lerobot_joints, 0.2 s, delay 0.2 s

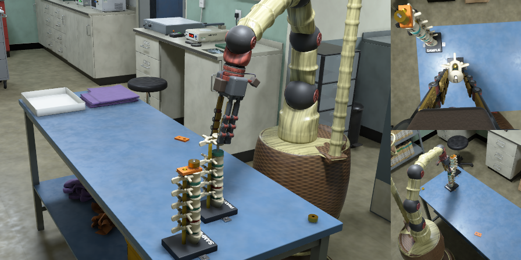R joints -43 5 25 81 -7 59 31, 503 401 257, 20 4 -98, 25 -97 1, 40. Torso joints 109. Base. Camera 923 1626 749, -25 -90 -35, -96 26 2
{"j1.pos": -42.8, "j2.pos": 4.6, "j3.pos": 24.6, "j4.pos": 81.4, "j5.pos": -6.8, "j6.pos": 59.1, "j7.pos": 31.0, "grip.pos": 30, "t1.pos": 109.5, "forward.pos": 0.0, "left.pos": 0.0, "turn_left.pos": 0.0}

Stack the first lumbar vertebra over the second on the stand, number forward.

{"j1.pos": -42.9, "j2.pos": 4.6, "j3.pos": 26.1, "j4.pos": 82.9, "j5.pos": -7.0, "j6.pos": 56.0, "j7.pos": 31.5, "grip.pos": 22, "t1.pos": 109.5, "forward.pos": 0.1, "left.pos": 0.0, "turn_left.pos": 0.0}
